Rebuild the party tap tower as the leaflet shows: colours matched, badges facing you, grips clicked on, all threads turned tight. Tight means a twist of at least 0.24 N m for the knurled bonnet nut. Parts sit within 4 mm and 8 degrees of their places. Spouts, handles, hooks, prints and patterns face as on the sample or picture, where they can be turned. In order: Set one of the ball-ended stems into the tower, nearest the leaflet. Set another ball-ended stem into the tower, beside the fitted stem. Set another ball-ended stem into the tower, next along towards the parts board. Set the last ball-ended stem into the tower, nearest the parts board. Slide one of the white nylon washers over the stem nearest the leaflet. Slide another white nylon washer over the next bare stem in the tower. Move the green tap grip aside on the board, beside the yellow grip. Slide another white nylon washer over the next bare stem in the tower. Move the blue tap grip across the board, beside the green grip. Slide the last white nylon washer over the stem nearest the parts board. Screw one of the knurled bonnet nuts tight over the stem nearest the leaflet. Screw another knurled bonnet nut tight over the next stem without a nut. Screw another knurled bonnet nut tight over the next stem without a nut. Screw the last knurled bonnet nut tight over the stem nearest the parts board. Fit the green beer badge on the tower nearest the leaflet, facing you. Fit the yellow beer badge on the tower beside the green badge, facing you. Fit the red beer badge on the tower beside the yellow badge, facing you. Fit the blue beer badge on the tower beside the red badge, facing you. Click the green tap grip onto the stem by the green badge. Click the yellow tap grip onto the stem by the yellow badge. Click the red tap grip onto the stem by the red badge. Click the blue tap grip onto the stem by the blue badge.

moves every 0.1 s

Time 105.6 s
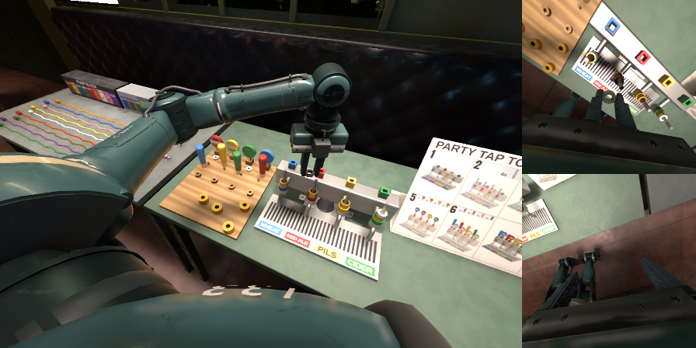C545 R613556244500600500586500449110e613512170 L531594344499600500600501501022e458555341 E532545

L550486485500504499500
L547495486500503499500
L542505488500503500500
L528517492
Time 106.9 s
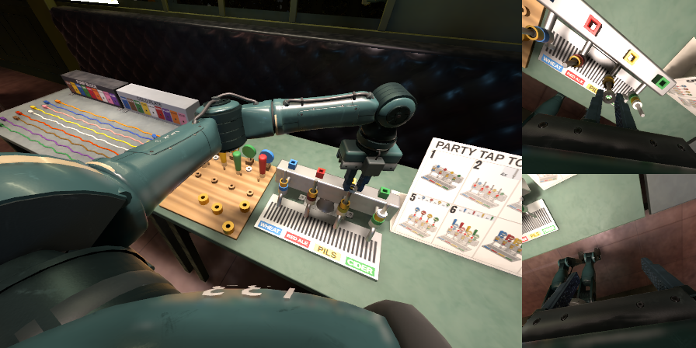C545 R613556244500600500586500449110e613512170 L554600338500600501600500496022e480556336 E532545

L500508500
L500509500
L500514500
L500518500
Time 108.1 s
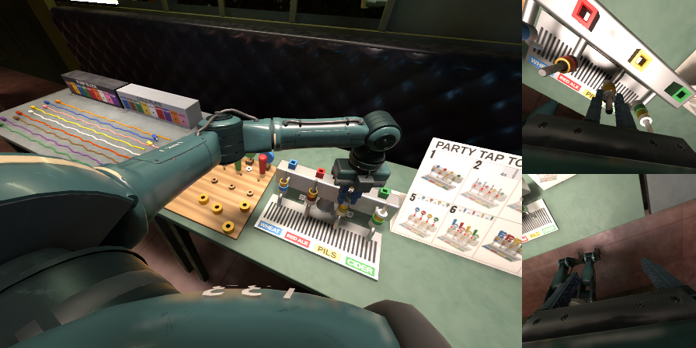C545 R613556244500600500586500449110e613512170 L555613338500600501600500496022e479562335 E532545

hold
hold
hold
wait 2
L500494500
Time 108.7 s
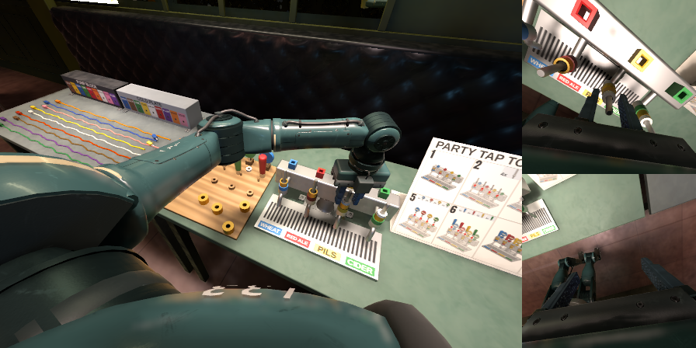C545 R613556244500600500586500449110e613512170 L554613338500600501600500496035e479562335 E532545

L500485500
L500471500
L499460502500501500509
L492458507500505500500e495478507
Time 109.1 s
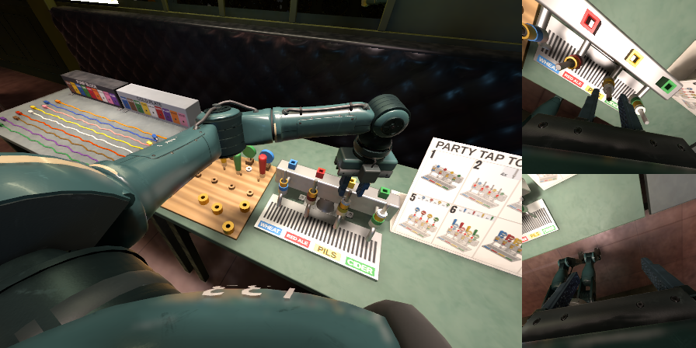C545 R613556244500600500586500449110e613512170 L554602338500600501600500495037e480558336 E532545

L483463513499511500500e486480509
L475480519499516500500e478487510
L471497522500518501500
L470507523501519501500
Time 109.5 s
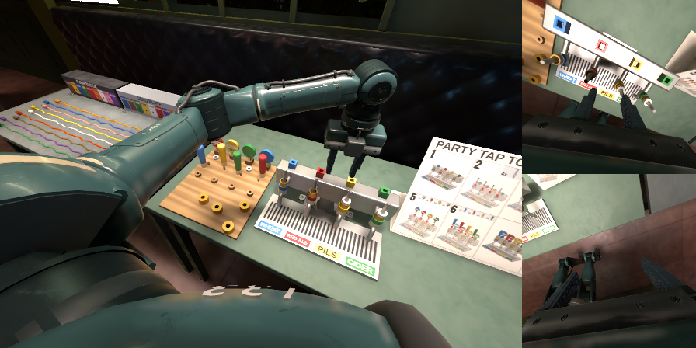C545 R613555244500600500586500449110e613512170 L545593345500600500597500475044e471552340 E532545

L470507523500519500500
L469508524500519500500
L469508524500519500500
L469508523500520500500
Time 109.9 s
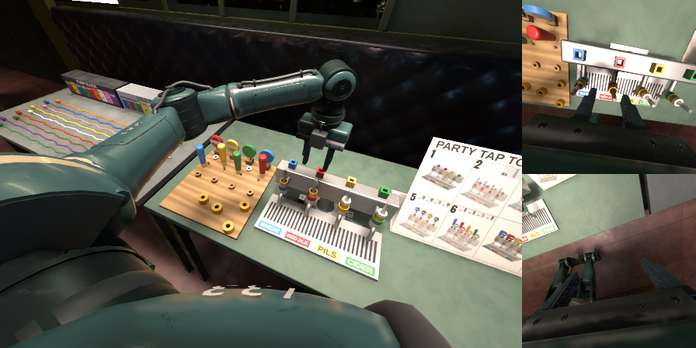C545 R613555244500600500586500449110e613512170 L532596355500600500586500449044e459553341 E532545

L470507523500520500500
L470507523500519500500
L469507523500519501500
L469507523500520501500
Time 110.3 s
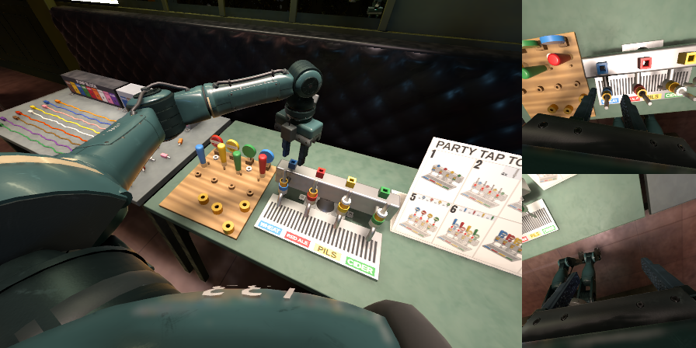C545 R613555244500600500586500449110e613512170 L519599364500600500568500427044e448553341 E532545

L470507524500520500500e477496498
L470508524500519500500
L469507524501519500500
L469508523501519500500
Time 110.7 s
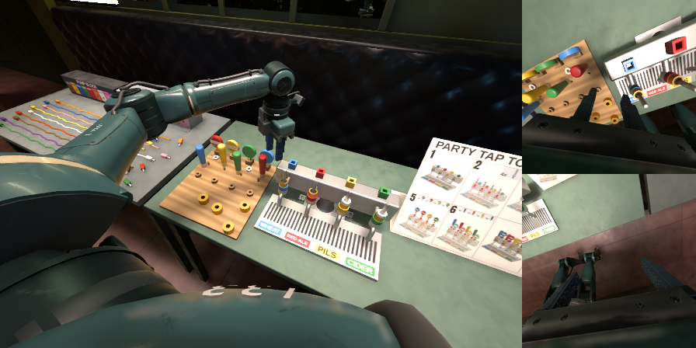C545 R613556244500600500586500449110e613512170 L506602374500600500545500410044e439553340 E532545

L469507523500519500500
L470507523500520501500
L470507523500520501500
L469507523500520500500
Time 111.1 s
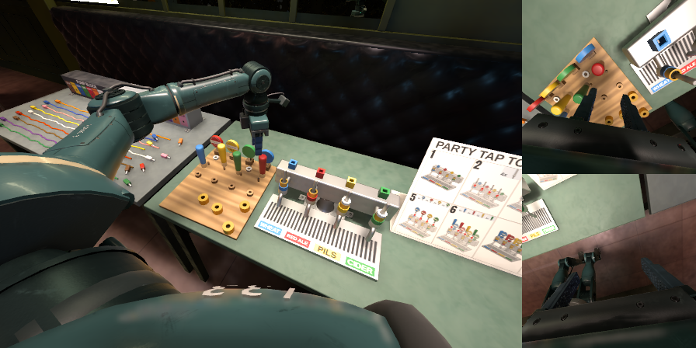C545 R613556244500600500586500449110e613512169 L493605384500600500518500402044e433553339 E532545

L469507523500519500500
L471508522500518500500
L474510520500517500500
L479516516501514500500
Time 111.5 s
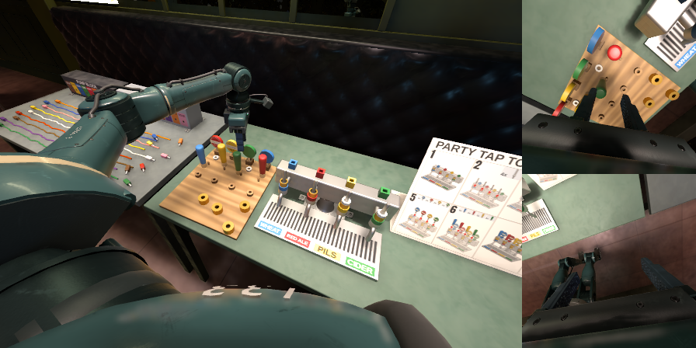C545 R613556244500600500586500449110e613512169 L481609393501600499491499400044e429553338 E532545

L485520511501510501500
L492518506500505501500
L498512502500502500500
L500506500
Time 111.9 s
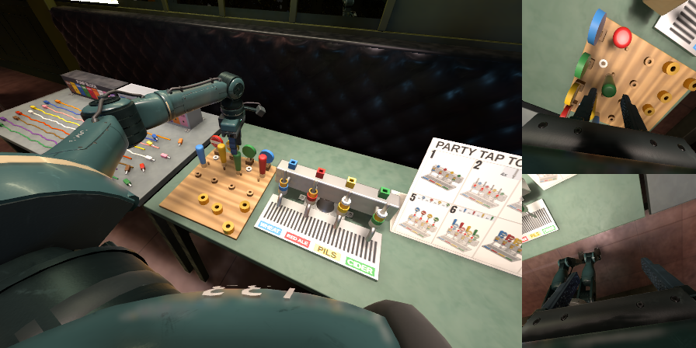C545 R613556244500600500586500449110e613512169 L476616396500600500482500402044e430556337 E532545

hold
hold
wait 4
L500504500
L499510500e500499500
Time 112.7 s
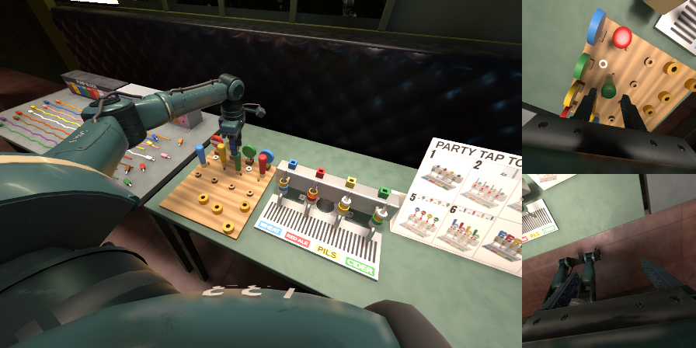C545 R613556244500600500586500449110e613512170 L476616396500600500482500402044e430556337 E532545

L499517500
L500520501
L500523500
L500520500
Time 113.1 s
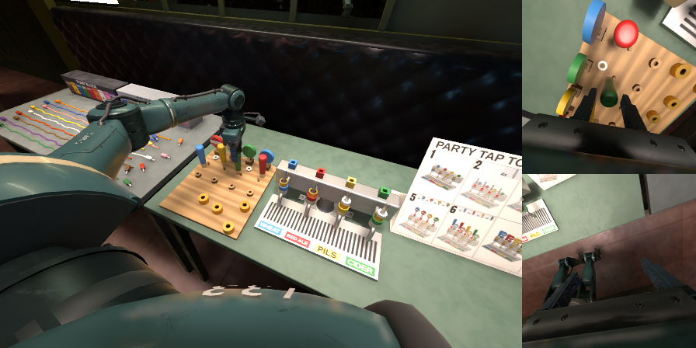C545 R613556244500600500586500449110e613512170 L476623396500600500482500402044e431558337 E532545

L500515500
L500509500
hold
L500501500
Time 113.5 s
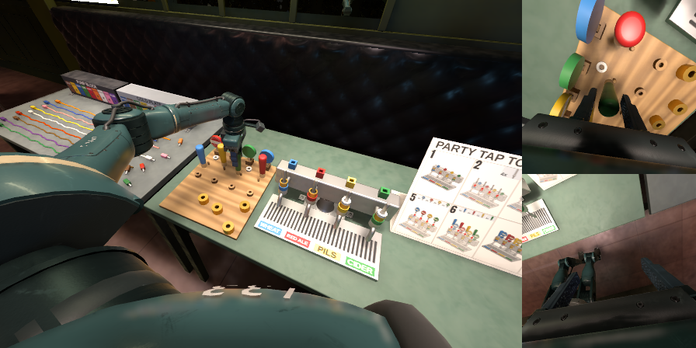C545 R613556244500600500586500449110e613512169 L476629396500600500482500402044e432560337 E532545

L500500500500500500460
L500500500500500500460
L500500500500500500460
L500500500500500500467
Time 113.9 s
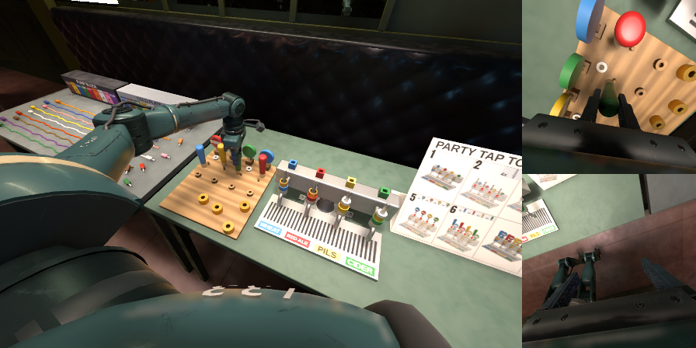C545 R613556244500600500586500449110e613512170 L476629396500600500482500402030e432560337 E532545

hold
hold
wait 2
L500493500
L500487500500501500500
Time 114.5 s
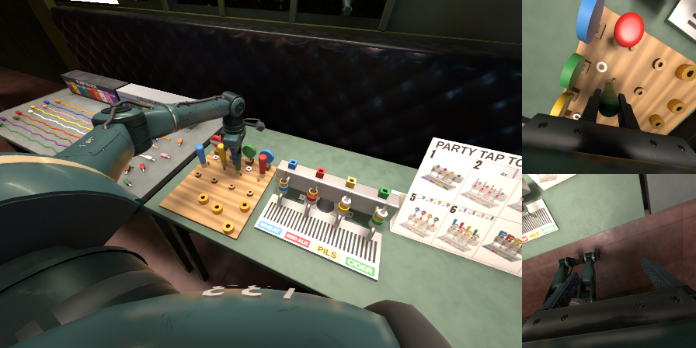C545 R613556244500600500586500449110e613512169 L476627396500600500481500402029e432560337 E532545

L499483502500505500500
L498485503500510500500
L497491505500515500500
L496498505500518500500
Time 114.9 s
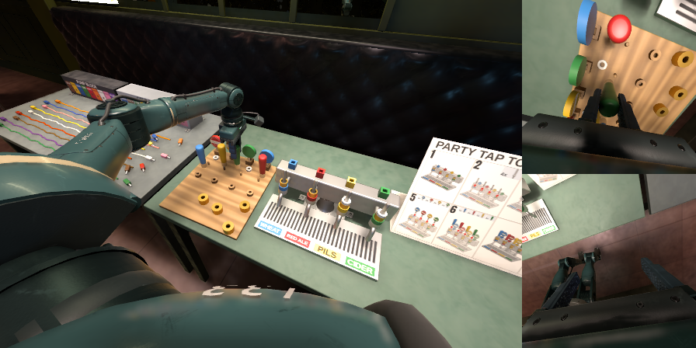C545 R613556244500600500586500449110e613512170 L475623398500600500465500406029e431558337 E532545

L497501505500519500500
L497502506500520500500
L496502506500520500500
L496502506500519500500
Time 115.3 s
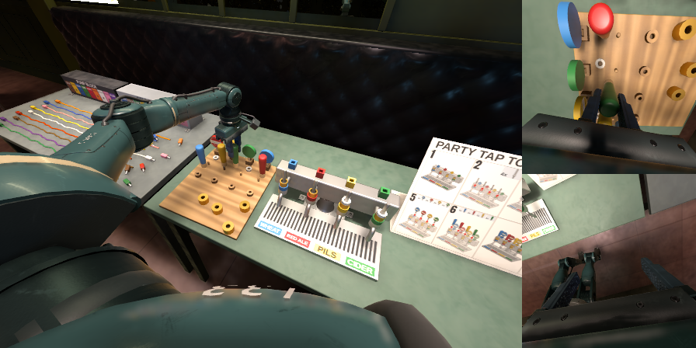C545 R613556244500600500586500449110e613512169 L474624400500600500440500420029e432558338 E532545

L497501505500518500500
L497501505500517500500
L497501504500515500500
L498502503500512500500
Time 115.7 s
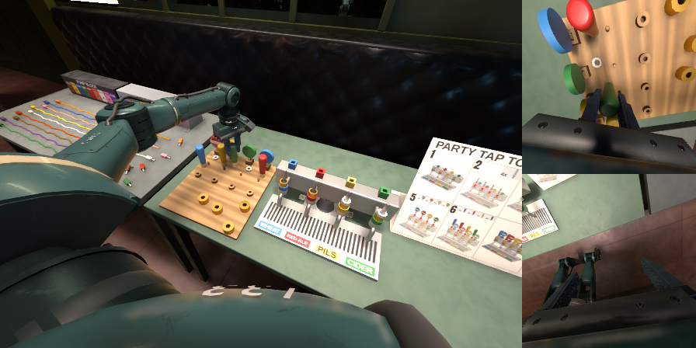C545 R613556244500600500586500449110e613512169 L472624402500600500423500436029e434558338 E532545

L499504502500507500500
L499507501500504500500
hold
hold
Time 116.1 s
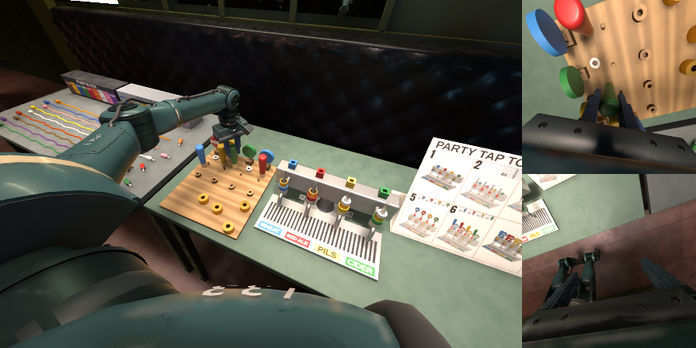C545 R613556244500600500586500449110e613512169 L472626402500600500419500441029e435559338 E532545

hold
L500503500
L500506500
L500507500
L500506500
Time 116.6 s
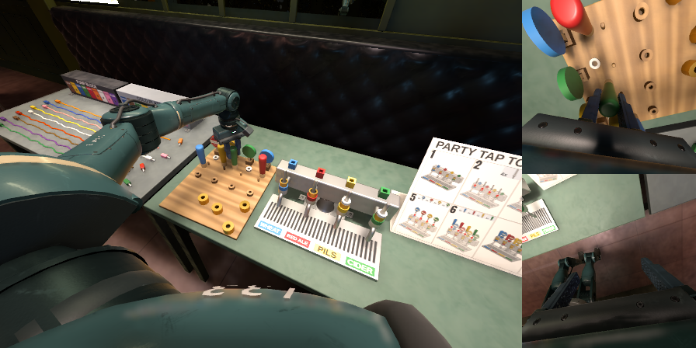C545 R613556244500600500586500449110e613512169 L472628402500600500419500441029e435560338 E532545

L500504500
hold
hold
L500501500500500500516
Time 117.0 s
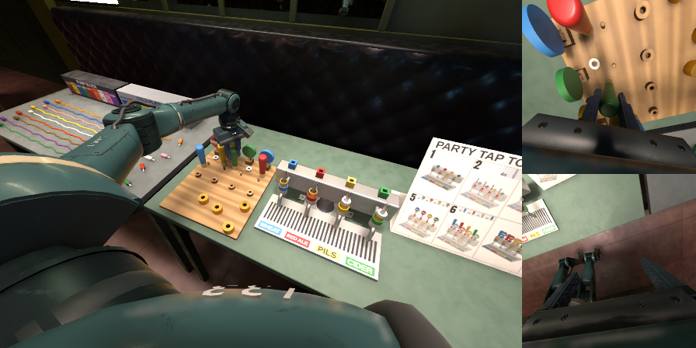C545 R613556244500600500586500449110e613512170 L472629402500600500420500441029e436560338 E532545

hold
hold
L500500500
hold
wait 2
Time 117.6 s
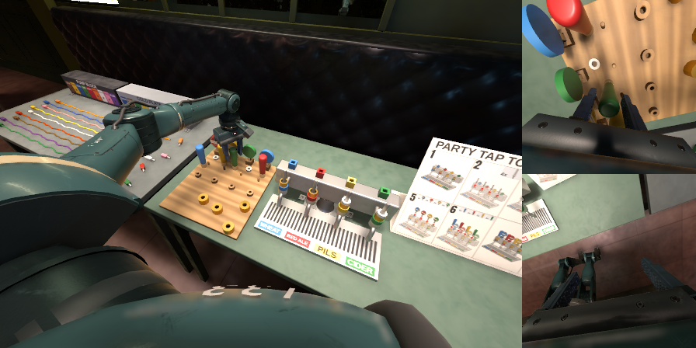C545 R613556244500600500586500449110e613512170 L472629402500600500420500441045e436561338 E532545

hold
hold
L500493500
L500484500
L500470501501501501500e492485501
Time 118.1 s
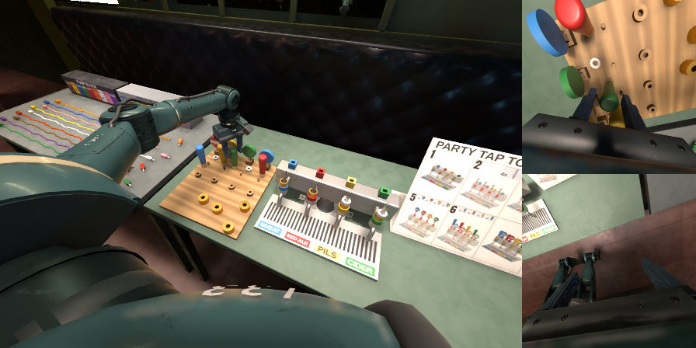C545 R613556244500600500586500449110e613512169 L472625402500600500419500441045e435559338 E532545

L501461501502503501486e490479502
L503467500505508503500e489484500
L505481499508512505500
L506492500510515506500
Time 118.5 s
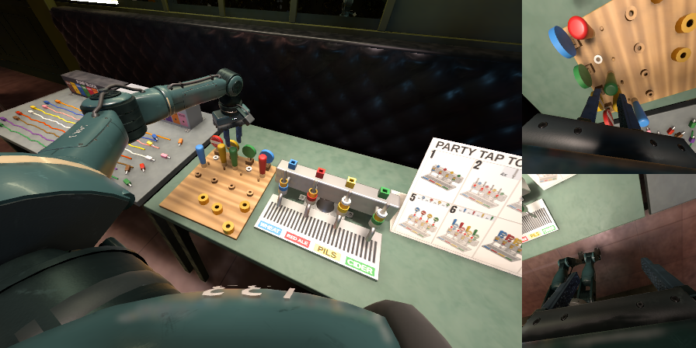C545 R613556244500600500586500449110e613512170 L474613402495599509412500452031e430553338 E532545

L506497501511516505500
L507499501511516504500
L507500500511515504500
L507500500512515504500
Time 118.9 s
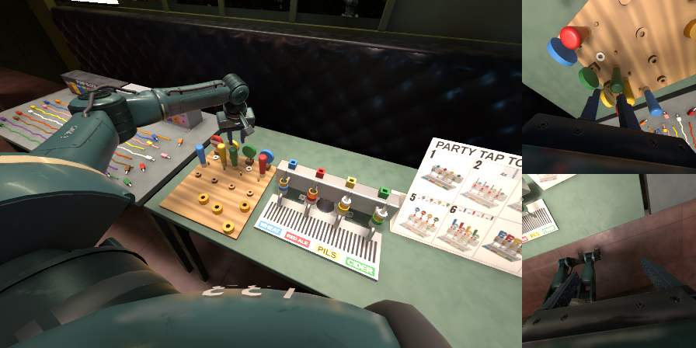C545 R613556244500600500586500449110e613512170 L476613403492596527404500473031e426553337 E532545

L507499500512516503500
L508499500512516501500
L508499500512515501500
L508499500512515500500
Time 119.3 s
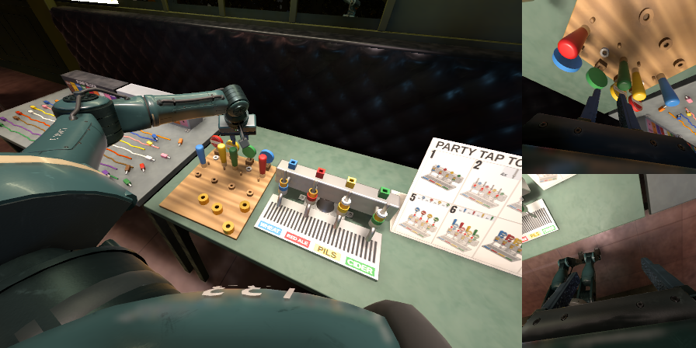C545 R613556244500600500586500449110e613512170 L480613403498589545400500495031e421553335 E532545

L509499500512516500500
L509498500512516499500
L510498499512516498500
L510499499512515497500
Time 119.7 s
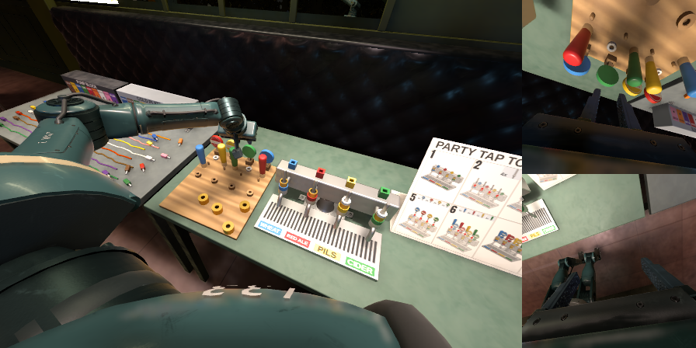C545 R613556244500600500586500449110e613512170 L484612402512580559402500519031e415553332 E532545

L509502499512515497500
L508516498509513497500
L506530498507509498500
L503536499504505499500
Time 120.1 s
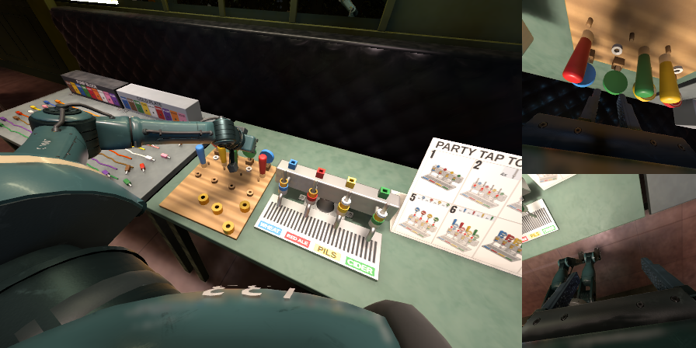C545 R613556244500600500586500449110e613512170 L487620402524571566406500535031e412556329 E532545

L501533500e506510501
L500523500
L500513500
L500506500
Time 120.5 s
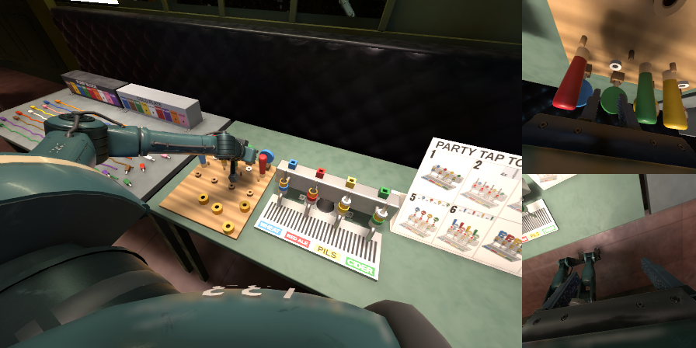C545 R613556244500600500586500449110e613512170 L487629402525571566406500535031e414560329 E532545

L499502500
hold
hold
L500500500
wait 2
L500506500
L499513501
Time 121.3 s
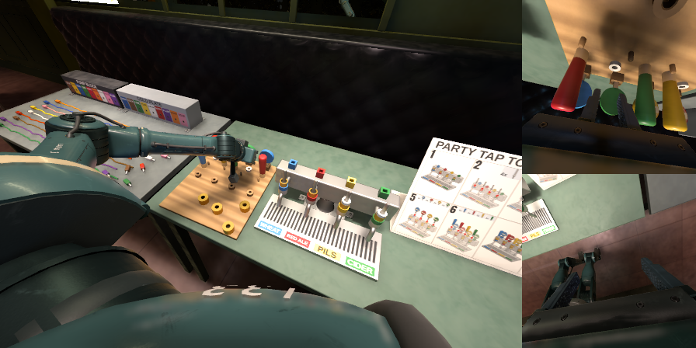C545 R613556244500600500586500449110e613512170 L487629402525571566406500535031e415560329 E532545

L499518501
L500519500
L500520499
L500518500
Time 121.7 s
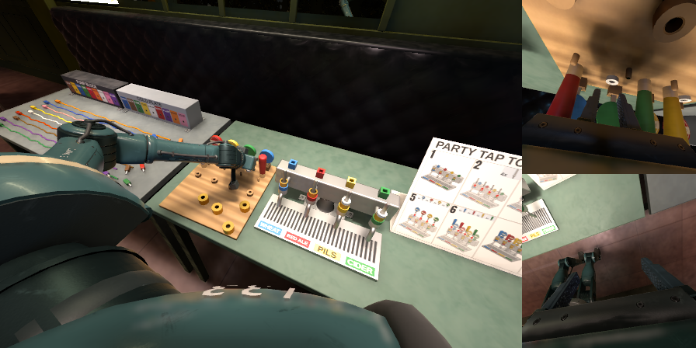C545 R613556244500600500586500449110e613512170 L486638402525571566406500535031e417564330 E532545

L500515500
L500511500
L500506500
hold
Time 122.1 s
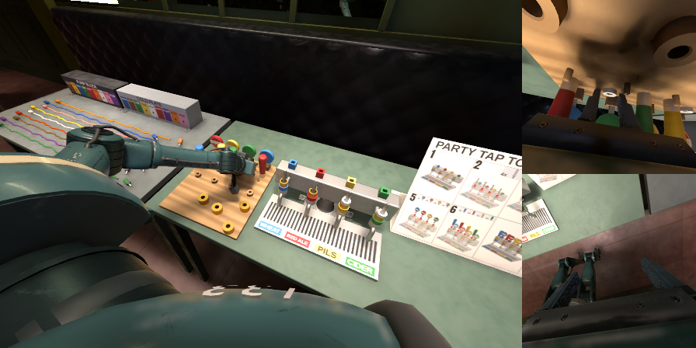C545 R613556244500600500586500449110e613512169 L486643402525571566406500535031e418567329 E532545

L500500500
L500500500500499500469
hold
hold
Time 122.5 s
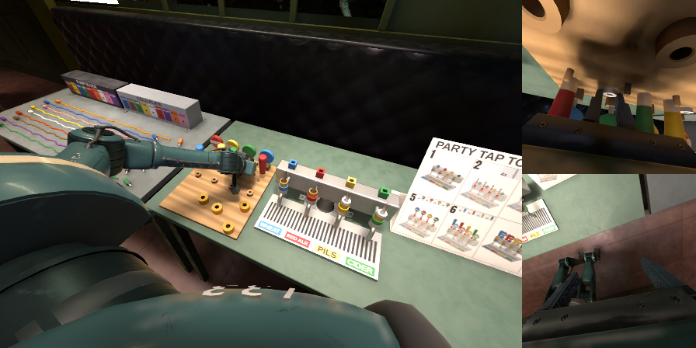C545 R613556244500600500586500449110e613512170 L486643402524571566406500534023e419567329 E532545

hold
hold
hold
L500494500
L500485500
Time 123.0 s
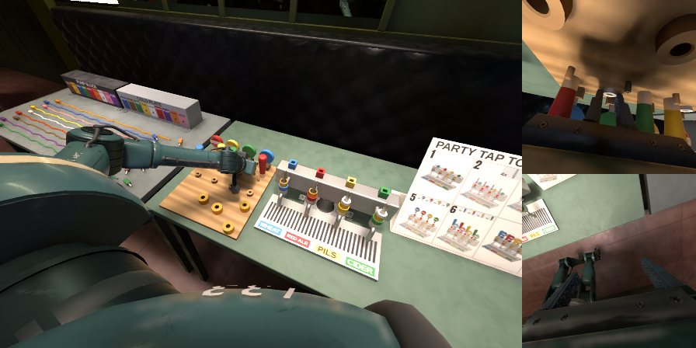C545 R613556244500600500586500449110e613512169 L486641402524571566406500534022e418566329 E532545

L500471501
L500460501
L501450500
L504448496
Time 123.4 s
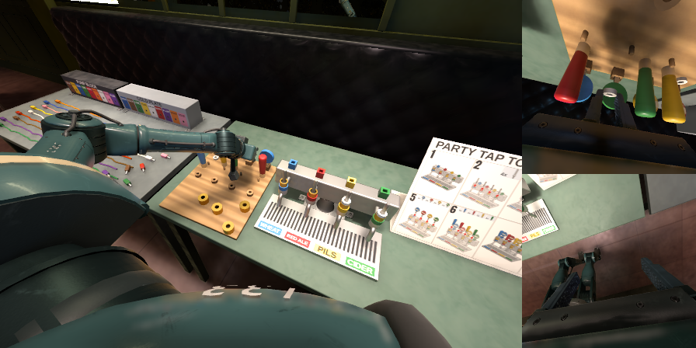C545 R613556244500600500586500449110e613512170 L487623402524571566406500534022e414559329 E532545

L514454485500501500500
L524464473500502500500
L532474465
L536480462500501500500
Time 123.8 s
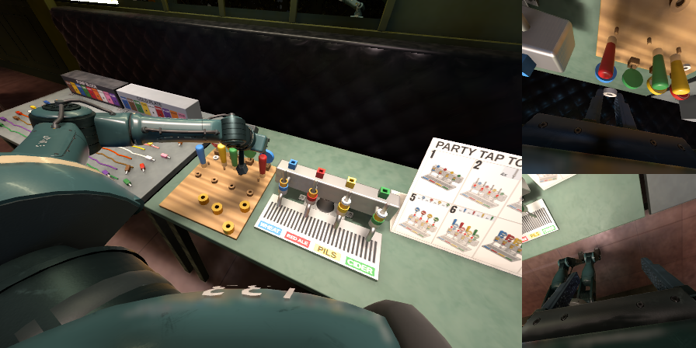C545 R613556244500600500586500449110e613512170 L497609390525571566407500536022e413555330 E532545

L537482461500502500500e518500510
L536483460500502500500e521499511
L536484459500502500500
L537484460500502500500
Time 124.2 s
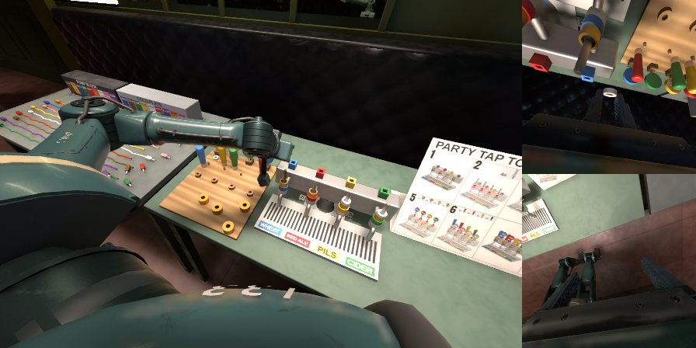C545 R613556244500600500586500449110e613512170 L513602373527571565408499539022e422555334 E532545

L537483460
L536483460500502500500
L534485461
L532487465499502500500
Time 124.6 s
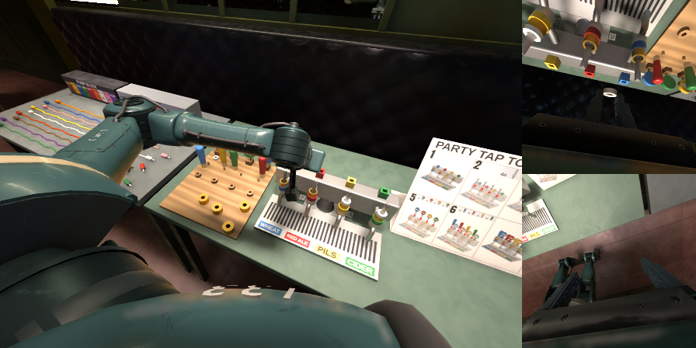C545 R613556244500600500586500449110e613512170 L528595357529571565409499541022e437557339 E532545

L527494471
L520502478
L511508487
L504509494
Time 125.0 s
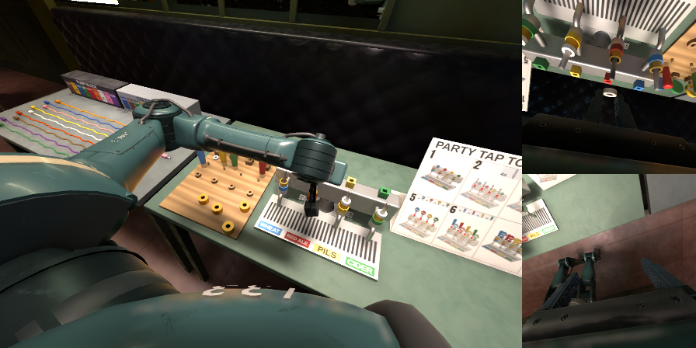C545 R613556244500600500586500449110e613512170 L535596349529571564409499542022e449559340 E532545

L501506499500501499500
L500502500
L500500500500500500500
L500500500
